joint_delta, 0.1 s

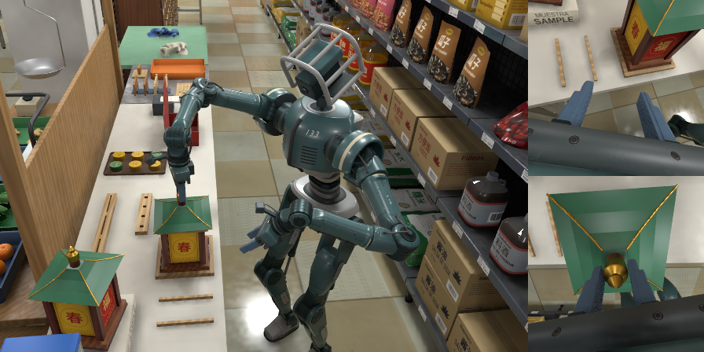R joints 114 14 -113 67 -62 85 66, 548 -79 274, 0 0 -100, -32 -95 0, 31. L joints 48 63 -41 117 -93 63 -12, 478 189 229, 40 -58 -71, -82 -57 0, 58. Torso joints 457. Base. Camera 1118 1023 1154, -53 -64 -55, -79 62 4

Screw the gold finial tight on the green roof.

R500500500500500500500487
